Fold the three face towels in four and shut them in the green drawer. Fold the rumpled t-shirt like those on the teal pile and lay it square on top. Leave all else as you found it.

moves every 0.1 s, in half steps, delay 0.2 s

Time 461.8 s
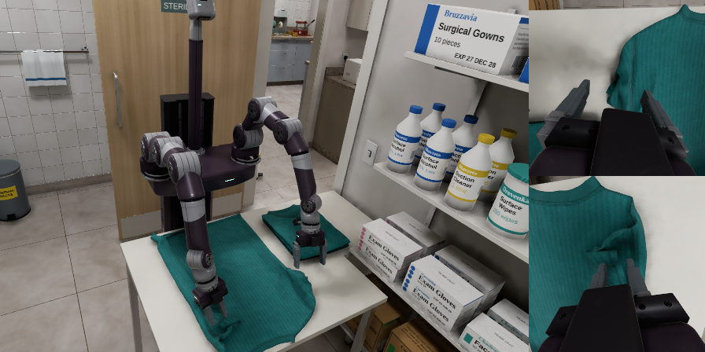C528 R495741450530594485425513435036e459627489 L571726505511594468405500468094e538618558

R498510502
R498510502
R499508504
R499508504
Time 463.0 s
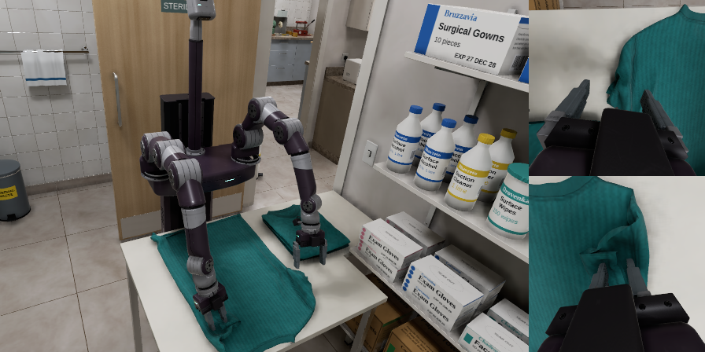C528 R495748450529594485425513435035e460633488 L571726505511594468405500468094e538618558

R500500502
hold
hold
hold
R498498502500500500464
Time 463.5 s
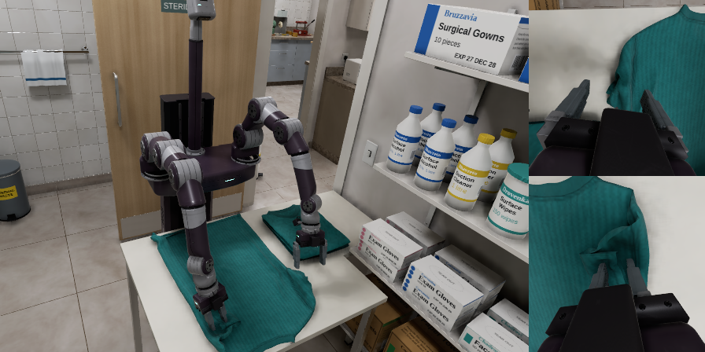C528 R495747450529594485425513435036e460633488 L571726505511594468405500468094e538618558

hold
R499500504
hold
hold
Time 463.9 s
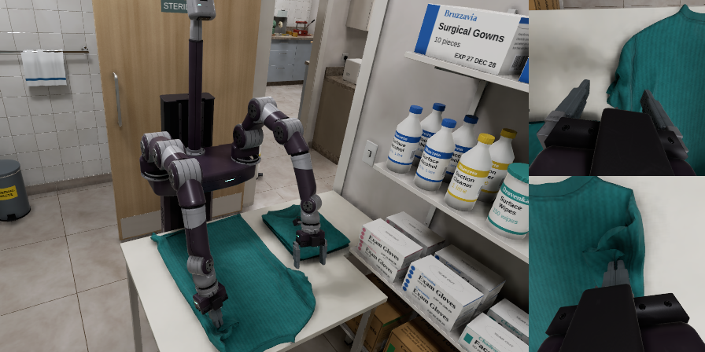C528 R495747450529595486425513435003e460633488 L571726505511594468405500468094e538618558

R498498502
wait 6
R501492504
R503484505500502502500
R507478507498502502500
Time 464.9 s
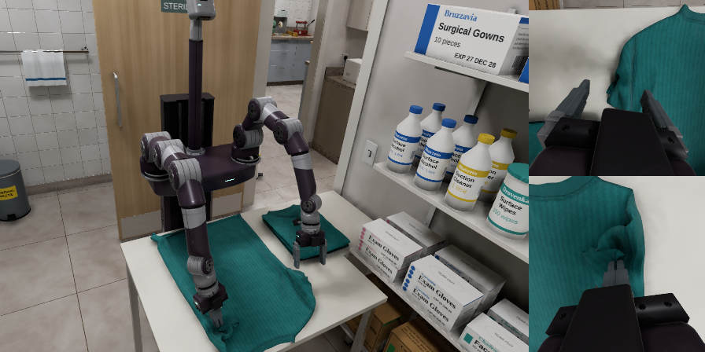C528 R495747450529594486425513435003e460632488 L571726505511594468405500468094e538618558

R509472508496502501500
R509470508495502503500
R509470508495502503500
R511470508495502503500
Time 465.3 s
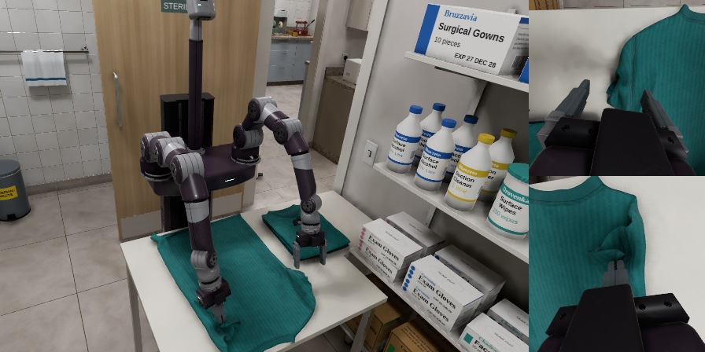C528 R497742451528595483424511436003e461628490 L571726505511594468405500468094e538618558

R508470510498504502500
R507476507498502502500
R503484505
R499492504
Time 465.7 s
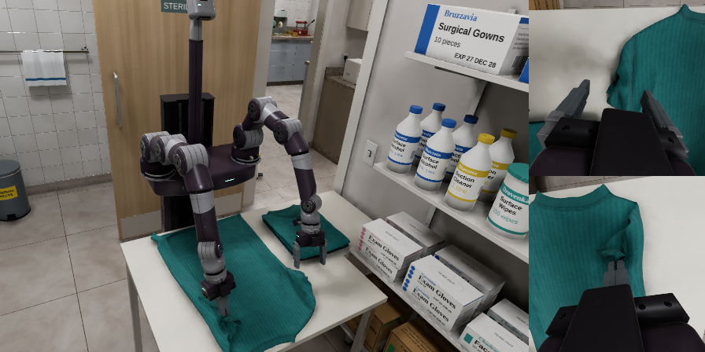C528 R500736452526595480422508438003e464622493 L571726505511594468405500468094e538618558

hold
R498498502498502500500
hold
hold
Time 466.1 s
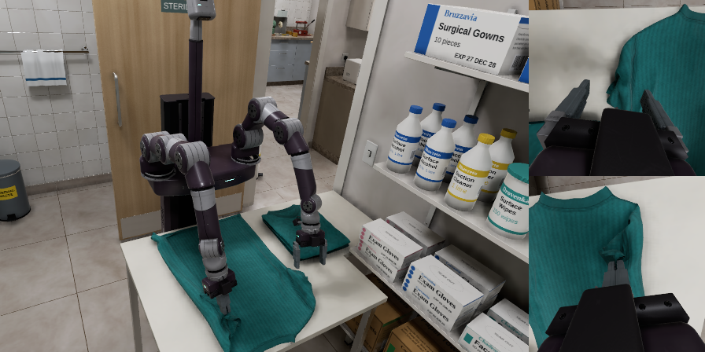C528 R500735453525595480422507438003e464621494 L571726505511594468405500468094e538618558

hold
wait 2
R507496507502502502500
R514490511503504505500
R521486516502506509500
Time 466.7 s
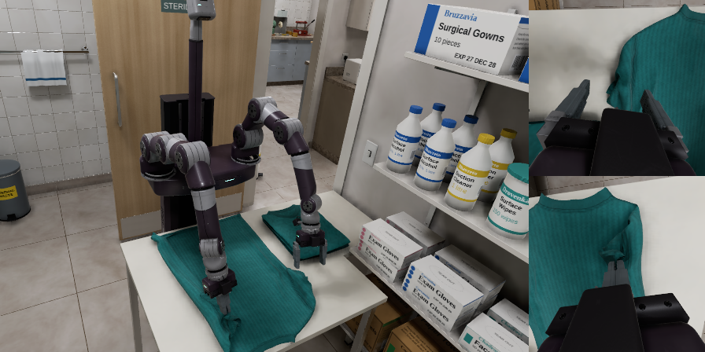C528 R501734453525595480422507438003e465621494 L571726505511594468405500468094e538618558

R527484519504506511500
R529482518504508511500
R531482518502508511500
R531488520502508509500
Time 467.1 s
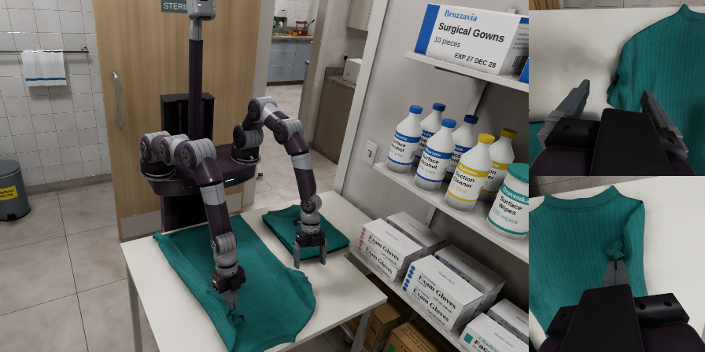C528 R506732456518597481419504441003e468620497 L571726505511594468405500468094e538618558

R530492522502510509500
R530498522500510508500
R532502524501508506500
R532504524499508506500
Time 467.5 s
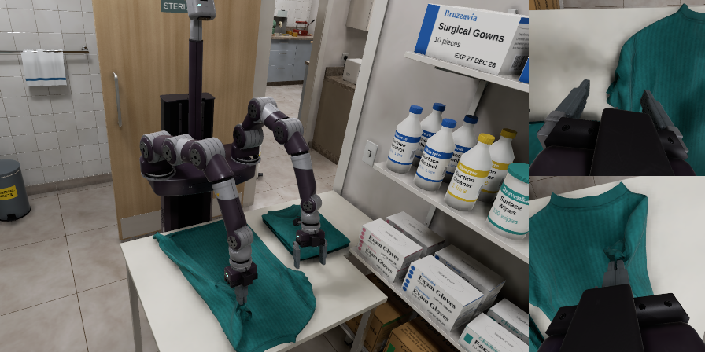C528 R514730461509598482415498448003e475621503 L571726505511594468405500468094e538618558

R532506526499508506500
R530508524499510506500
R526508523499510506500
R523508521497506504500
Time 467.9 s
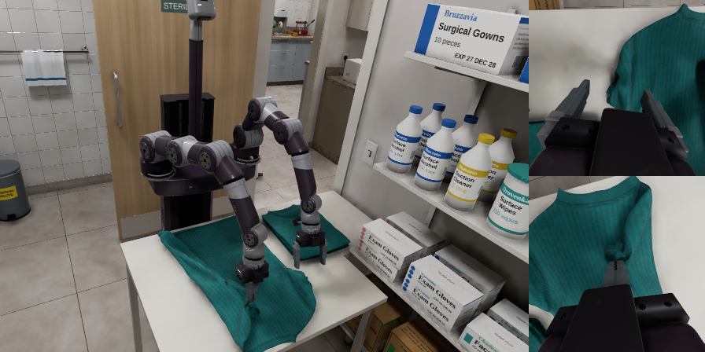C528 R521732466503598481412494453003e481626508 L571726505511594468405500468094e538618558

R519512518497506504500
R517514515497506504500
R515514515497504504500
R514514513495504503500
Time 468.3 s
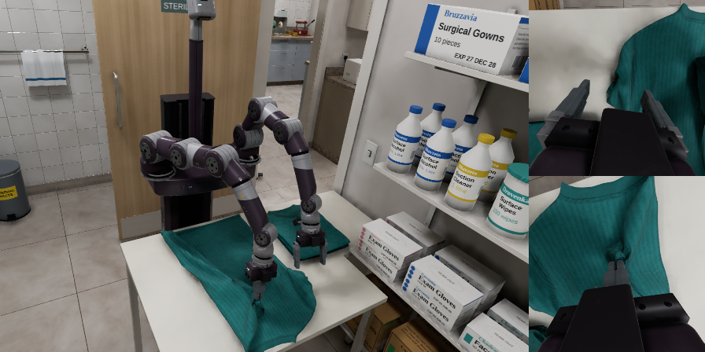C528 R526735470499598480410490458003e485631511 L571726505511594468405500468094e538618558

R512514512495506503500
R510512512497506504500
R506508509
hold
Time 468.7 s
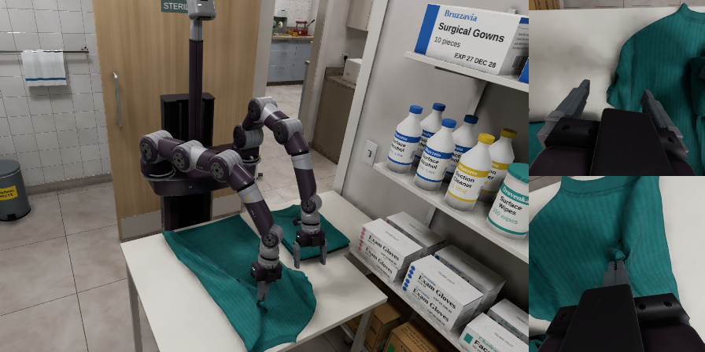C528 R529738473495597477409487461003e488636514 L571726505511594468405500468094e538618558

hold
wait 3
R498498500
hold
hold
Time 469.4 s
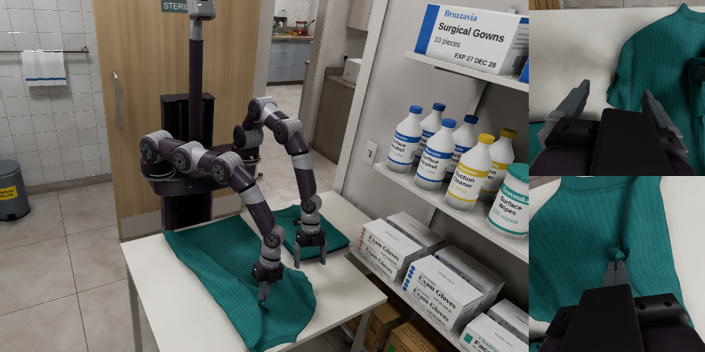C528 R530739473495597478409487462003e488637514 L571726505511594468405500468094e538618558

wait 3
R493490497
R485482493500498498500
R480474488503498496500
R474470485503498494500
